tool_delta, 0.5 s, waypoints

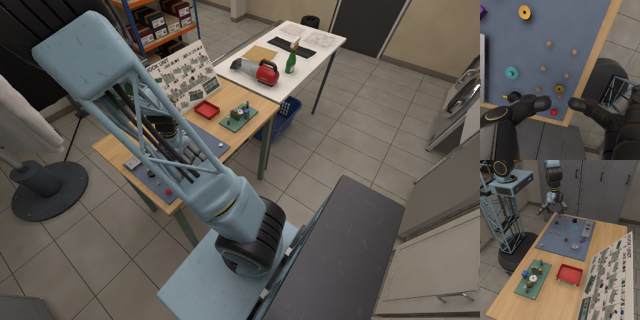R -259 751 548, 0 100 1, 91 1 -41, 27, tips 0 -27 158, 30 125 157, 0 24 160, -30 124 157. Base. Camera 862, 0 81 59, 100 0 0

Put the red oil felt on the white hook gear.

R393486552499499478501t500500500i500500500m500500499r500501499 B500500500
